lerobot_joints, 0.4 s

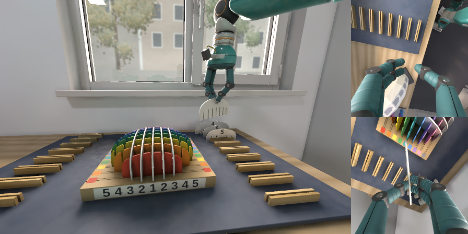R joints 119 34 -72 59 94 -94 -1, 621 -28 199, 5 5 -100, 62 78 7, 0, tips 0 -8 145, 12 7 147, -12 8 147. L joints 126 143 -80 130 -68 104 -138, 244 477 259, 5 2 -100, -90 -44 -6, 20, tips 0 19 145, 12 -18 147, -12 -18 147. Torso joints 398. Base. Head 12 12. Camera 189 19 219, 96 20 -21, 21 -98 0
{"right_j1.pos": 119.3, "right_j2.pos": 34.3, "right_j3.pos": -71.8, "right_j4.pos": 59.0, "right_j5.pos": 94.2, "right_j6.pos": -93.7, "right_j7.pos": -0.6, "right_grip.pos": 0, "right_thumb_x.pos": 0.0, "right_thumb_y.pos": -7.7, "right_thumb_z.pos": 145.4, "right_index_x.pos": 11.5, "right_index_y.pos": 7.4, "right_index_z.pos": 146.8, "right_middle_x.pos": -11.5, "right_middle_y.pos": 7.8, "right_middle_z.pos": 146.7, "left_j1.pos": 125.8, "left_j2.pos": 143.5, "left_j3.pos": -79.6, "left_j4.pos": 130.0, "left_j5.pos": -68.4, "left_j6.pos": 103.6, "left_j7.pos": -137.9, "left_grip.pos": 16, "left_thumb_x.pos": 0.0, "left_thumb_y.pos": 19.2, "left_thumb_z.pos": 145.3, "left_index_x.pos": 11.5, "left_index_y.pos": -17.9, "left_index_z.pos": 146.6, "left_middle_x.pos": -11.5, "left_middle_y.pos": -17.9, "left_middle_z.pos": 146.9, "t1.pos": 398.5, "forward.pos": 0.0, "left.pos": 0.0, "turn_left.pos": 0.0, "pan.pos": 11.8, "tilt.pos": 11.9}

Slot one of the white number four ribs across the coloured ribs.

{"right_j1.pos": 119.6, "right_j2.pos": 33.3, "right_j3.pos": -71.8, "right_j4.pos": 63.4, "right_j5.pos": 95.9, "right_j6.pos": -93.1, "right_j7.pos": -12.1, "right_grip.pos": 0, "right_thumb_x.pos": 0.0, "right_thumb_y.pos": 0.9, "right_thumb_z.pos": 141.4, "right_index_x.pos": 11.5, "right_index_y.pos": -0.3, "right_index_z.pos": 143.8, "right_middle_x.pos": -11.5, "right_middle_y.pos": 0.9, "right_middle_z.pos": 143.8, "left_j1.pos": 125.8, "left_j2.pos": 143.5, "left_j3.pos": -79.7, "left_j4.pos": 130.0, "left_j5.pos": -68.5, "left_j6.pos": 103.6, "left_j7.pos": -137.9, "left_grip.pos": 16, "left_thumb_x.pos": 0.0, "left_thumb_y.pos": 19.3, "left_thumb_z.pos": 145.2, "left_index_x.pos": 11.5, "left_index_y.pos": -18.0, "left_index_z.pos": 146.5, "left_middle_x.pos": -11.5, "left_middle_y.pos": -18.1, "left_middle_z.pos": 146.8, "t1.pos": 398.8, "forward.pos": 0.0, "left.pos": 0.0, "turn_left.pos": 0.0, "pan.pos": 11.8, "tilt.pos": 11.9}
